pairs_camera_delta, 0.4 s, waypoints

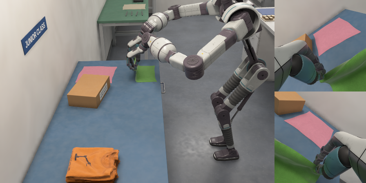R -26 -282 2433, 4 86 51, -100 5 -1, 0, tips 21 47 153, 34 61 154, 5 60 154. L -22 -178 2219, 4 86 51, 100 -1 -6, 0, tips 20 -53 153, 31 -62 155, 6 -64 154. Base. Camera 1892, -4 -86 -51

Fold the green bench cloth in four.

R: position x=+25 y=-5 z=-3 rotation rx=+0.1 ry=+0.1 rz=-0.1 thumb thumb_x=+3 thumb_y=+25 thumb_z=-10 index index_x=-6 index_y=-15 index_z=-7 middle middle_x=+1 middle_y=-8 middle_z=-4 | L: position x=+34 y=-8 z=-5 rotation rx=+0.0 ry=+0.1 rz=-0.2 grip=+1 thumb thumb_x=+4 thumb_y=-26 thumb_z=-11 index index_x=-2 index_y=+20 index_z=-9 middle middle_x=+1 middle_y=+8 middle_z=-4 | base forward=+0 left=+0 turn_left=+0.0
